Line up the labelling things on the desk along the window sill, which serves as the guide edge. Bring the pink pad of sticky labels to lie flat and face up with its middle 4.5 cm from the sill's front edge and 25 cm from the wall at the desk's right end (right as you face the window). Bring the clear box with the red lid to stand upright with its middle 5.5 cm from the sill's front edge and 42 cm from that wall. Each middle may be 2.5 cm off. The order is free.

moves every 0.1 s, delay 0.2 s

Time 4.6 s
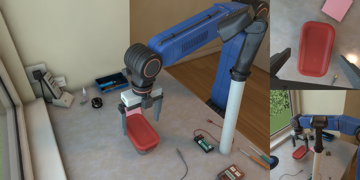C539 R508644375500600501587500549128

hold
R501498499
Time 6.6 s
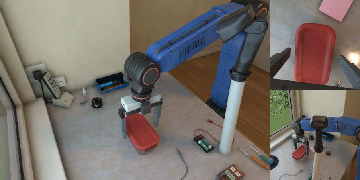C539 R508653376500600500589500545128

hold
hold
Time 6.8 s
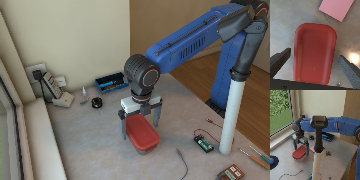C539 R508653376501600500589499545099

hold
R501497499
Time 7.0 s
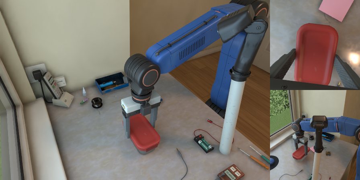C539 R508653376501600500589499545098

R501491499500500501496
R501485499
R501481500
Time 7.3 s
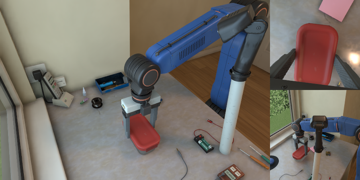C539 R508653376501600500589499545098

R500483500
R500488500
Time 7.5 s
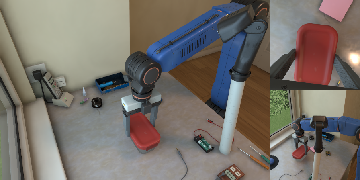C539 R508649376500600500589500545098

hold
hold
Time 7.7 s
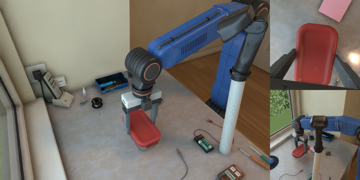C539 R508647376500600500589500545098

hold
hold
